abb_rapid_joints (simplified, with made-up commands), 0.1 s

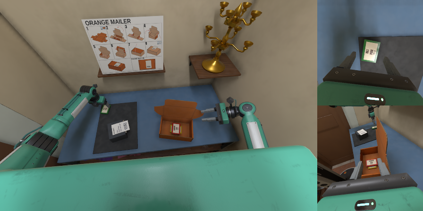R joints -8 27 14 105 90 -90 -76, 445 -299 1091, 18 87 -47, 98 -20 0, 45. L joints 37 33 -41 62 47 -72 5, 676 388 935, 14 -2 -99, -15 -99 -1, 86. Torso joints 923. Base. Head -5 56. Camera 126 -6 1702, 56 -5 -83, -8 -100 0
T_ROB_R: MoveAbsJ [-7.8,27.2,13.9,105.0,90.3,-89.9,-76.4], v10, fine, tool0;
T_ROB_R: g_MoveTo 45.3;
T_ROB_L: MoveAbsJ [37.2,33.4,-41.3,61.5,46.7,-71.9,4.6], v10, fine, tool0;
T_ROB_L: g_MoveTo 85.9;
Set_torso [923.2];
Set_base [0.0,0.0,0.0];
Set_head [-4.7,55.6];

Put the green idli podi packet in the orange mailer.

T_ROB_L: MoveAbsJ [37.5,29.9,-41.9,53.6,45.7,-66.8,1.7], v400, fine, tool0;
Set_head [-4.8,55.6];
